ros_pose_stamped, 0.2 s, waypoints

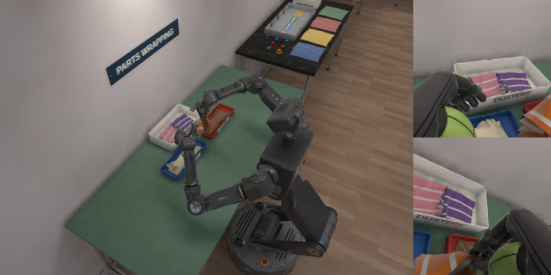R 542 -52 248, -7 -9 -99, 90 -43 -3, 0, tips 15 36 125, 23 50 126, 4 51 125, -12 47 122, -28 49 110. L 532 106 222, 1 -68 -73, -100 -1 0, 57, tips 15 -11 124, 21 -83 125, 4 -83 125, -12 -83 122, -27 -85 109. Base. Camera -171 995 1407, 38 -57 -73, -84 -54 -1
right_pose: {position: {x: 0.5422, y: -0.0520, z: 0.2476}, orientation: {x: 0.844, y: 0.533, z: -0.054, w: 0.018}}
right_gripper: {position: 0.0000}
right_thumb: {thumb_x: 0.0153, thumb_y: 0.0359, thumb_z: 0.1247}
right_index: {index_x: 0.0234, index_y: 0.0496, index_z: 0.1255}
right_middle: {middle_x: 0.0044, middle_y: 0.0509, middle_z: 0.1253}
right_ring: {ring_x: -0.0123, ring_y: 0.0469, ring_z: 0.1217}
right_little: {little_x: -0.0276, little_y: 0.0493, little_z: 0.1095}
left_pose: {position: {x: 0.5319, y: 0.1062, z: 0.2224}, orientation: {x: 0.661, y: -0.655, z: 0.261, w: 0.259}}
left_gripper: {position: 0.0572}
left_thumb: {thumb_x: 0.0148, thumb_y: -0.0108, thumb_z: 0.1243}
left_index: {index_x: 0.0210, index_y: -0.0828, index_z: 0.1255}
left_middle: {middle_x: 0.0038, middle_y: -0.0831, middle_z: 0.1251}
left_ring: {ring_x: -0.0124, ring_y: -0.0831, ring_z: 0.1219}
left_little: {little_x: -0.0273, little_y: -0.0853, little_z: 0.1092}
base: {forward: 0.0000, left: 0.0000, turn_left: 0.000}

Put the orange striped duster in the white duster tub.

right_pose: {position: {x: 0.5413, y: -0.0530, z: 0.2465}, orientation: {x: 0.864, y: 0.499, z: -0.055, w: 0.016}}
right_thumb: {thumb_x: 0.0166, thumb_y: 0.0550, thumb_z: 0.1178}
right_index: {index_x: 0.0201, index_y: 0.0377, index_z: 0.1211}
right_middle: {middle_x: 0.0039, middle_y: 0.0457, middle_z: 0.1232}
right_ring: {ring_x: -0.0123, ring_y: 0.0466, ring_z: 0.1215}
right_little: {little_x: -0.0275, little_y: 0.0502, little_z: 0.1095}
left_pose: {position: {x: 0.5310, y: 0.0960, z: 0.2253}, orientation: {x: 0.665, y: -0.657, z: 0.250, w: 0.251}}
left_gripper: {position: 0.0566}
left_thumb: {thumb_x: 0.0149, thumb_y: -0.0108, thumb_z: 0.1243}
left_index: {index_x: 0.0210, index_y: -0.0824, index_z: 0.1253}
left_middle: {middle_x: 0.0038, middle_y: -0.0832, middle_z: 0.1250}
left_ring: {ring_x: -0.0124, ring_y: -0.0833, ring_z: 0.1220}
left_little: {little_x: -0.0272, little_y: -0.0853, little_z: 0.1092}
base: {forward: 0.0002, left: -0.0007, turn_left: 0.000}
